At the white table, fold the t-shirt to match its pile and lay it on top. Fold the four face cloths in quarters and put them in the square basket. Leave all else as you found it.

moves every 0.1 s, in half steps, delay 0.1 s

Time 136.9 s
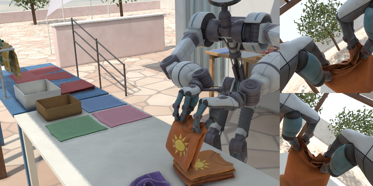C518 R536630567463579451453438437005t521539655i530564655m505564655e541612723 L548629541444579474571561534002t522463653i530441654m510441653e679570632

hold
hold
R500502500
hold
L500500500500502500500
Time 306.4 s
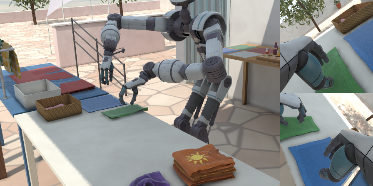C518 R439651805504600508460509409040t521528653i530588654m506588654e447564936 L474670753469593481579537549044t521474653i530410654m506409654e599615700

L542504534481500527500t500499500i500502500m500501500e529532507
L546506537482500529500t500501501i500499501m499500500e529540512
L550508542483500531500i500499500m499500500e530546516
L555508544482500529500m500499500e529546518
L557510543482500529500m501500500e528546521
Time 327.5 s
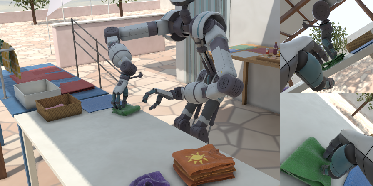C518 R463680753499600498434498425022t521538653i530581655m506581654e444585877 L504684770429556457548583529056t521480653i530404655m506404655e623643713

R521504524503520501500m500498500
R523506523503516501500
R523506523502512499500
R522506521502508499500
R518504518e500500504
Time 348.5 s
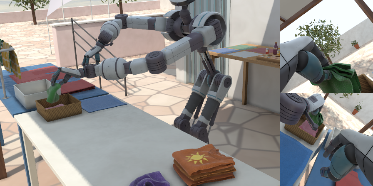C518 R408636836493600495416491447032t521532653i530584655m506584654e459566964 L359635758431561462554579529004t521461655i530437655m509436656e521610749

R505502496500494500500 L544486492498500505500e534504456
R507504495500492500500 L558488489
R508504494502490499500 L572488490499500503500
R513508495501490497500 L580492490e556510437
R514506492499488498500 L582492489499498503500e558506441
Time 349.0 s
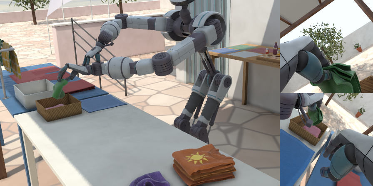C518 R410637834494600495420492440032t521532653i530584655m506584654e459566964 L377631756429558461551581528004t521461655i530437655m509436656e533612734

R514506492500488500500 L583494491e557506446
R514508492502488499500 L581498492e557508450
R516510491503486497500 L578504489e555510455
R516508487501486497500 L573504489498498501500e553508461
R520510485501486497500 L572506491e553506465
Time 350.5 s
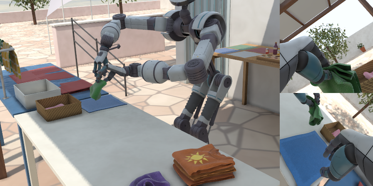C518 R429646822500600500452500412032t521532653i530584655m506584654e455566957 L435635749429556458549583528004t521461655i530437655m509435656e577618707

R527510482500486500500 L553520497
R525510483500486500500 L549522499
R525508483499488498500 L547520498
R526508485499488498500e494496485 L543520499498498501500e532506493
R526508485500488500500 L540520498e528504495
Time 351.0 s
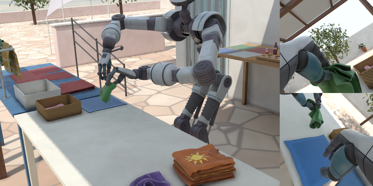C518 R436648817500600500463500407032t521532653i530584655m506584654e453566953 L449640749429555457548583528004t521461655i530437655m509435656e588620704

R524508486500488500500 L538518502e529506497
R521508487500490500500 L534520499e527508497
R517506489500492500500 L529518501e521506498
R512504493 L518510501499500503500e513504499
hold
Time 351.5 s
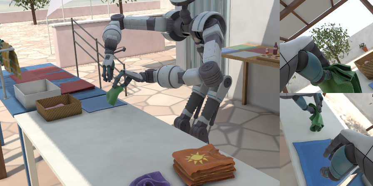C518 R441650814500600500471500404032t521532653i530584655m506584654e452566950 L457645749429555457547583528004t521461655i530437655m509435656e594621703

hold
hold
hold
hold
R500500500500498500500
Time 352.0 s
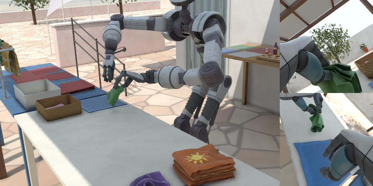C518 R441650814500600500471500404032t521532653i530584655m506584654e452566950 L457645749428554457547584528004t521461655i530437655m509435656e594621703

hold
hold
hold
hold
hold
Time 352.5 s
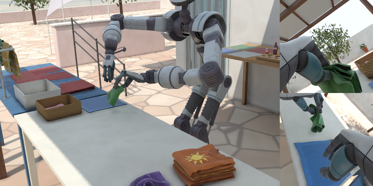C518 R441650814500600500472500404032t521532653i530584655m506584654e452566950 L457645749428554457547584528004t521461655i530437655m509435656e594621703

hold
hold
hold
hold
hold
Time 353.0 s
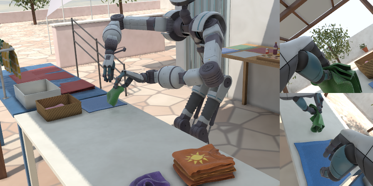C518 R441650814500600500472500404032t521532653i530584655m506584654e452566950 L457645749428554457547584528004t521461655i530437655m509435656e594621703

hold
hold
hold
L503510497
L508520492
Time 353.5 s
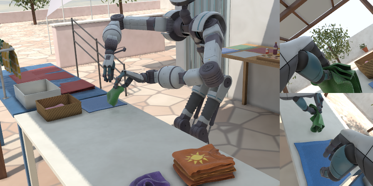C518 R441650814500600500472500404032t521532653i530584655m506584654e452566950 L457645749428554457547584528004t521461655i530437655m509435656e594622703

L512526488499500503500
L515526489
L518526492
L521524493498500501500e518502497
L528522495e521500498
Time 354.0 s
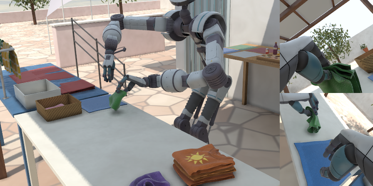C518 R441650814500600500472500404032t521532653i530584655m506584654e452566950 L462653746428553456546585527004t521461655i530437655m509435656e600624703

L536520498499500503500e527502497
L542518502499500503500e532504498
L545520505e532504500
L545520505499500503500e534504499
L545520505e532504500
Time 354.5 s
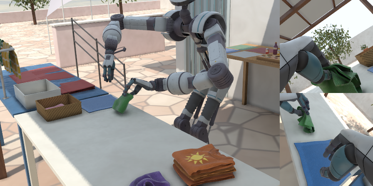C518 R441650814500600500472500404032t521532653i530584655m506584654e452566950 L473657747427552456544586527004t521461655i530437655m509435656e608624703

L546522502498500501500e534504499
L546520502e532502500
L546522502499500503500e533502501
L543522499e533502501
L542524496e530500500
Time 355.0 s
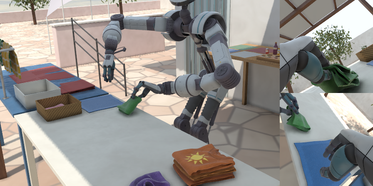C518 R441650814500600500472500404032t521532653i530584655m506584654e452566950 L485663747426550455543587526004t521461655i530437655m509435656e617625703

L543530493498500501500
L539526490
L536526487499500503500
L534526484499500503500
L531526481
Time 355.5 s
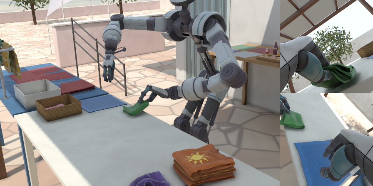C518 R441650814500600500472500404032t521532653i530584655m506584654e452566950 L496670744425548455541588525004t521461655i530437655m509435656e626625703

L528524478496500502500
L525520477e517490499
L521518478e514488496
L519514477
L516512480
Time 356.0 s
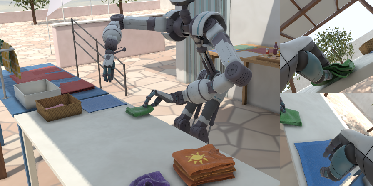C518 R441650814500600500472500404032t521532653i530584655m506584654e452566950 L502676738425547454541588524004t521461655i530437655m509435656e632622702

L513508484
L509506490
hold
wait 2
Lt505461485i499522490m498512493
L503498501501500502500t502484494i500501498m498495498
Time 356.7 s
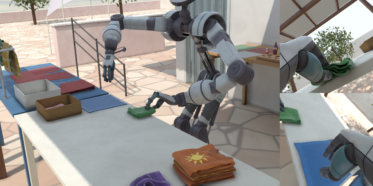C518 R441650814500600500472500404032t521532653i530584655m506584654e452566950 L504677736425547454541588524004t520461655i529436655m508435656e634621702

Lt501511499i500478501m498479500
L503500501t501522499i501469499m499476499
L503500501t501524499i500468498m499481498
L503498503t500513499i500485498m500486498
Lt500502500i500497500m500492500
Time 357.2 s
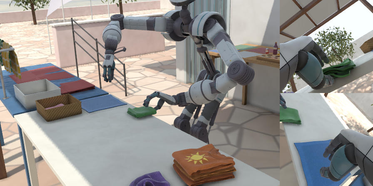C518 R441650814500600500472500404032t521532653i530584655m506584654e452566950 L505677736424547454540588524057t521482653i530401654m506407654e634621702

Li500503501m500496501
L501500502
Li500501500
L500500500
hold
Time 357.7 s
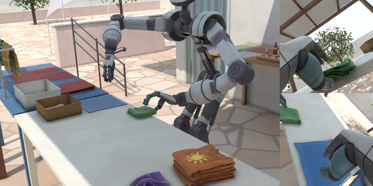C518 R441650814500600500472500404032t521532653i530584655m506584654e452566950 L505676736424547454540588524057t521481653i530404655m506403655e635621702

hold
R504502498498500501500t500496501i500503500m500503500 L503518501
R509502496496500500500t500493501i500507500m500507500 L508532503499500503500
R518506492492502501500t500490500i500509500m500510500 L525526513498500501500e500510506
R526510489489502505500t500491500i500509500m500509500 L540510522501500497500
R536516487485502506500 L547500524504500494500
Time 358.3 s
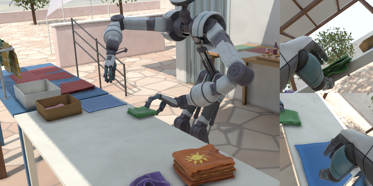C518 R445651812498600494471494405051t521522653i530594655m506594655e452569951 L510681739424547454540588524057t521481653i530404655m506403655e636623703

R545520483481504506500 L547496519505502491500
R552522478476504506500 L541484511505506491500
R554526478475504508500 L537474500506508489500
R557528476473504509500e509572507 L531466491507512486500
R559528475472504510500e510574504 L528462484508514484500
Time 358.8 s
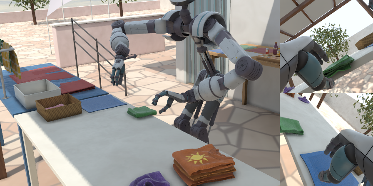C518 R460658805490595472468470410056t521520654i530596655m506596655e454584954 L522676741427558463552582526057t521481653i530404655m506403655e648612702

R563530474472504510500e512582502 L524460479508514484500
R565532473473504509500 L519462477508514484500
R569534473474504511500 L512464471509514481500
R575536473472502512500 L508462466510516476500
R584536472472502512500e531612481 L504462464509516475500
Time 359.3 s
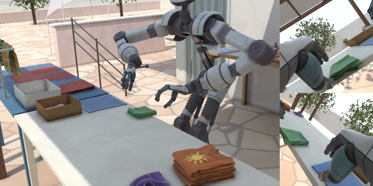C518 R476665797481586452469448420056t521520654i530597655m506596655e459609952 L525667735435572476568569524057t521481653i530404655m506403655e664590702

R583538470474504511500e532610474 L502462458510516472500
R577538466476502510500e536606468 L498464458510514472500
R563536463480502508500e535594464 L495468461509514475500
R550534459482502508500e531580461 L492472464506514478500
R538528460485502506500e525564461 L491478469505512481500
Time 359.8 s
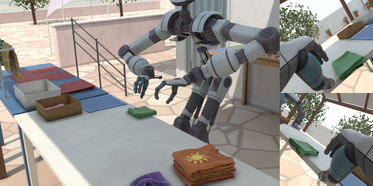C518 R496674786473571435473429435056t521520654i530596655m506596655e467635943 L525658724454588490587547517057t521481653i530404655m506403655e674577706

R527522465489502505500e520550464 L490484472503510481500
R522520465491500504500 L489488474504508483500
R520518466491500504500 L487486475504508483500
R518520466493500503500 L485488474502508484500
R520518466493500503500e516536465 L482490473501508482500
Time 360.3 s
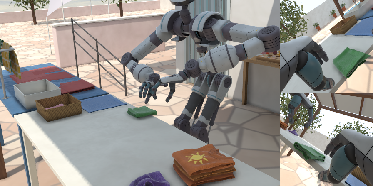C518 R501678777470565430475424441056t521520654i530597655m506596655e473647934 L523656718467594496594533511057t521481653i530404655m506403655e673577705

R523520462491502504500e517538458 L479490470502510480500
R522520458491502504500 L476490469502512480500
R520520459493500503500 L474492470500510480500
R518518464494500502500 L476496473500508480500
R515514468 L479496476499508483500
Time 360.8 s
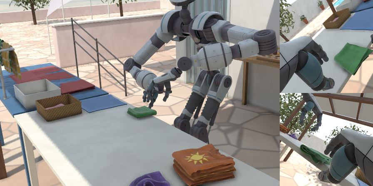C518 R506683766468558426476419446056t521520654i530596655m506596655e478657923 L518654711485599500599515502057t521481653i530404655m506403655e663581701

R511510474498500501500e507514471 L483496481499508487500
R505506487498500501500e501504482 L490498491
L497498497501500497500
R501500502
hold
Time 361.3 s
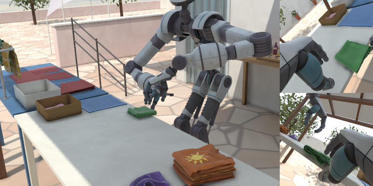C518 R508685763467557425477418448056t521520654i530596655m506596655e479659919 L516653708491600501600509499057t521481653i530404655m506403655e658582699

R499500498
R494500490498500501500 L500502500
R490500482
R488500477496500502500
R487500473
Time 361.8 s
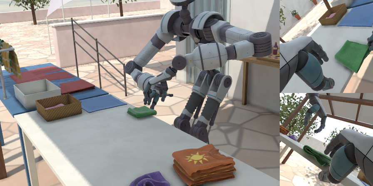C518 R506685760467556424477417449056t521520654i530597655m506596655e479659917 L516653708491600501600509499057t521481653i530404655m506403655e658582699

R488500470496500502500
R485498469494500502500e497500473
R484498466494500502500e496500469
R482496462494500502500e497502467
R485496463496500502500 L500500500
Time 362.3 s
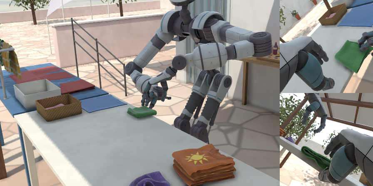C518 R501684749466551421479414453056t521520654i530596655m506596655e479660910 L516653708491600500600509499057t521481653i530404655m506403655e658582699

R486492467496500502500
R492482480
R495476493
R498470496
R498470494e488488492
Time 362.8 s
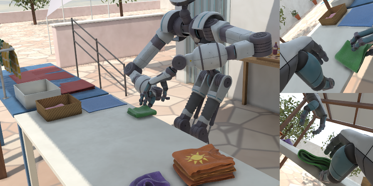C518 R499679745466550421480414454056t521520654i530596655m506596655e478660906 L516653709491600500600509499057t521481653i530404655m506403655e658582699

R496474491
R496482491
R498490494
hold
hold
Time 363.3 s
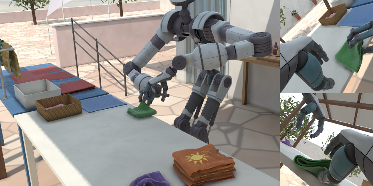C518 R499675744466550421480414454057t521519654i530596655m506596655e476658904 L516653708491600501600509499057t521481653i530404655m506403655e658582699

hold
hold
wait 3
R497500499507500497500t500506500i500497500m500497500
R496500495513500495500t500508500i500494500m500495500
R498500494517500493500m500495500
